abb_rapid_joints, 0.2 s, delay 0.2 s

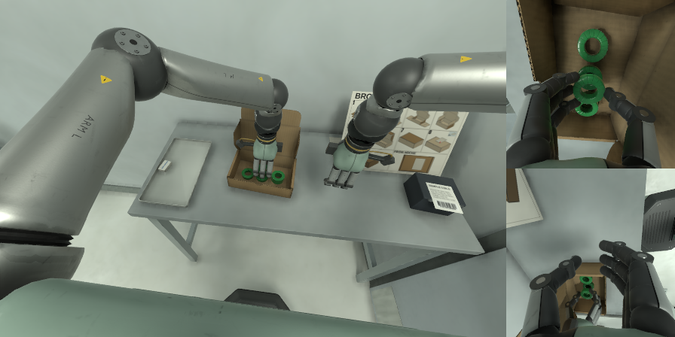R joints 119 39 -118 118 -70 7 -7, 504 -195 156, 14 -1 -99, -98 12 -14, 27, tips 0 -23 145, 23 22 146, 0 21 146, -23 21 147. L joints 104 3 -123 77 -62 20 -19, 582 21 61, 0 1 -100, 100 -7 0, 43, tips 0 29 144, 23 -25 146, 0 -33 147, -23 -22 145. Torso joints 698. Base. Camera 132 8 618, 62 7 -78, 12 -99 0
T_ROB_R: MoveAbsJ [119.4,38.9,-118.4,118.0,-70.3,7.2,-6.7], vmax, fine, tool0;
T_ROB_R: g_MoveTo 26.7;
T_ROB_R: Set_thumb [0.0,-23.0,144.6];
T_ROB_R: Set_index [23.0,21.5,146.4];
T_ROB_R: Set_middle [0.0,21.4,146.1];
T_ROB_R: Set_ring [-23.0,21.4,146.7];
T_ROB_L: MoveAbsJ [104.5,3.5,-123.0,77.4,-61.6,20.5,-18.9], vmax, fine, tool0;
T_ROB_L: g_MoveTo 43.4;
T_ROB_L: Set_thumb [0.0,28.5,144.5];
T_ROB_L: Set_index [23.0,-24.8,145.7];
T_ROB_L: Set_middle [0.0,-32.6,147.0];
T_ROB_L: Set_ring [-23.0,-22.0,145.4];
Set_torso [697.9];
Set_base [0.0,0.0,0.0];

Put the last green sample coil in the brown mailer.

T_ROB_R: g_MoveTo 27.3;
T_ROB_R: Set_thumb [0.0,-23.5,144.7];
T_ROB_R: Set_index [23.0,21.9,146.5];
T_ROB_R: Set_middle [0.0,21.7,146.2];
T_ROB_R: Set_ring [-23.0,21.9,146.4];
T_ROB_L: MoveAbsJ [101.9,2.9,-124.0,76.4,-60.1,18.3,-19.3], vmax, fine, tool0;
T_ROB_L: g_MoveTo 28.9;
T_ROB_L: Set_thumb [0.0,12.1,139.5];
T_ROB_L: Set_index [23.0,-19.1,144.0];
T_ROB_L: Set_middle [0.0,-14.8,143.4];
T_ROB_L: Set_ring [-23.0,-18.2,144.6];
